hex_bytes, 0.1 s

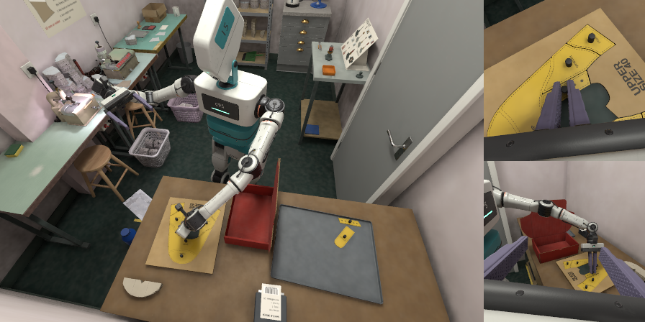R -477 650 770, 78 23 -58, -61 10 -79, 128. L -311 1042 420, -46 85 26, 49 0 87, 12. Base. Camera 1078, -1 79 62, 100 2 0

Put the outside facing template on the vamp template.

8008008008008008000008067F9814800800800FFF800800800
